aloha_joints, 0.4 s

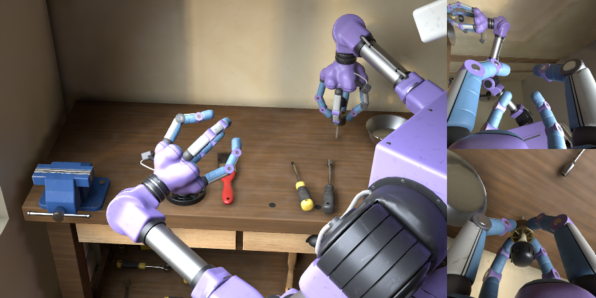R joints 34 35 66 78 -133 14, 610 -588 87, -2 -1 -100, 93 37 -3, 37, tips 0 -26 177, 27 0 179, 0 30 178, -29 0 178. L joints 22 -6 76 140 -110 -170, 586 -46 307, -9 -93 35, 83 12 54, 64, tips 0 42 178, 42 0 179, 0 -42 179, -41 0 179. Camera -190 772 1066, 56 -59 -58, -73 -69 0
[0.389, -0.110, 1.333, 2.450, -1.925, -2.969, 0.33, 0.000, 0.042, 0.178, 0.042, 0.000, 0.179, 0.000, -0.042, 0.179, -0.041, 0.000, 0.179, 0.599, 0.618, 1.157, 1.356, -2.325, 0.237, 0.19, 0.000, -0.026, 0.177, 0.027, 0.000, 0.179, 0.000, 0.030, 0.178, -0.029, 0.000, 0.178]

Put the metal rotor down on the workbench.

[0.389, -0.110, 1.333, 2.450, -1.925, -2.969, 0.33, 0.000, 0.042, 0.178, 0.042, 0.000, 0.179, 0.000, -0.042, 0.179, -0.042, 0.000, 0.178, 0.597, 0.617, 1.153, 1.348, -2.315, 0.228, 0.12, 0.000, -0.007, 0.166, -0.005, 0.000, 0.158, 0.000, -0.003, 0.159, 0.003, 0.004, 0.159]
